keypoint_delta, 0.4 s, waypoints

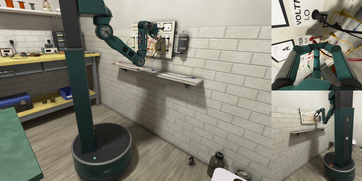R 176 15 1358, 32 57 75, -67 70 -25, 3, tips 0 -8 151, 10 6 152, -9 5 152. Base. Camera 1133, 0 37 93, 100 -1 0

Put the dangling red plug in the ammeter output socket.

R503500504498504498504498500t500503498i493496496m508495496 B500500500
